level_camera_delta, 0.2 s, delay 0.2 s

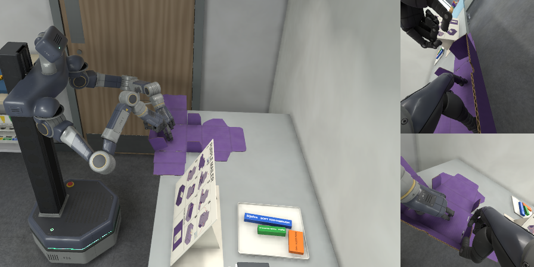R -175 1086 1475, -4 98 17, 100 4 1, 14, tips 16 27 106, 17 68 109, 6 43 71, -10 40 64, -21 40 57. L -128 1188 1596, 27 96 6, -32 3 95, 96, tips 15 16 120, 24 -105 124, 6 -107 125, -10 -40 66, -22 -40 59. Base. Camera 2001, 2 60 80, 100 -4 0

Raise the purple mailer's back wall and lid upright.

R554489483531503507501t501498500i500500499m500500503r500500503l500500502 L500510502503500502500t501500500i503500500m500500500r500500500l500500500 B500500500
